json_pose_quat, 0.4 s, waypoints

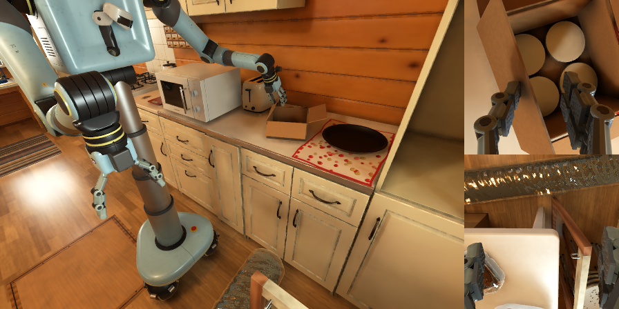R 516 -241 249, 0 0 -100, 0 100 0, 104. L 377 613 169, 9 45 -89, 99 4 12, 43. Camera 922 -343 576, -57 61 -55, 76 65 -7
{"right": {"position": [0.516, -0.241, 0.249], "rotation": [0.000, 0.000, 1.000, 0.000], "gripper": 0.104}, "left": {"position": [0.377, 0.613, 0.169], "rotation": [0.123, -0.664, -0.711, -0.199], "gripper": 0.043}}

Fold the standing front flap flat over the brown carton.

{"left": {"position": [0.409, 0.624, 0.124], "rotation": [0.122, -0.665, -0.709, -0.203]}}
